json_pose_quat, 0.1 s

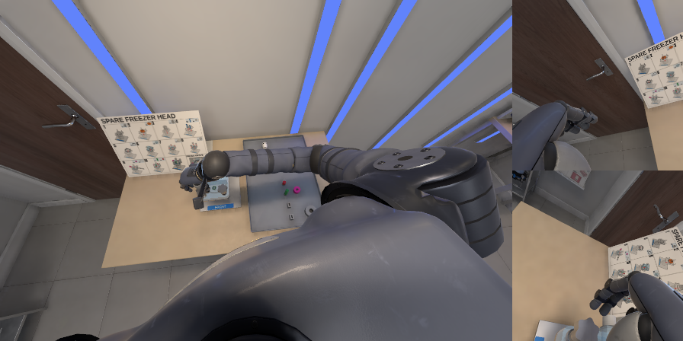R 404 42 216, 1 0 -100, 66 75 1, 45, tips 15 17 124, 24 76 125, 6 77 125, -9 40 64, -21 39 59. L 414 449 536, 0 0 -100, -100 0 0, 96, tips 15 12 123, 21 -106 124, 4 -106 125, -13 -107 122, -28 -104 102. Base. Head -29 62. Camera 106 -30 792, 41 -22 -89, -48 -88 0
{"right": {"position": [0.404, 0.042, 0.216], "rotation": [0.002, 0.355, 0.935, 0.002], "gripper": 0.045, "thumb": [0.015, 0.017, 0.124], "index": [0.024, 0.076, 0.125], "middle": [0.006, 0.077, 0.125], "ring": [-0.009, 0.040, 0.064], "little": [-0.021, 0.039, 0.059]}, "left": {"position": [0.414, 0.449, 0.536], "rotation": [0.000, 0.707, -0.707, 0.000], "gripper": 0.096, "thumb": [0.015, 0.012, 0.123], "index": [0.021, -0.106, 0.124], "middle": [0.004, -0.106, 0.125], "ring": [-0.013, -0.107, 0.122], "little": [-0.028, -0.104, 0.102]}, "base": [0.000, 0.000, 0.000], "head": [-0.503, 1.089]}

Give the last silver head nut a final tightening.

{"right": {"position": [0.410, 0.033, 0.235], "rotation": [0.001, 0.276, 0.961, -0.002], "gripper": 0.046, "thumb": [0.015, 0.016, 0.124], "index": [0.024, 0.077, 0.125], "middle": [0.006, 0.078, 0.125], "ring": [-0.009, 0.040, 0.065], "little": [-0.021, 0.039, 0.058]}}
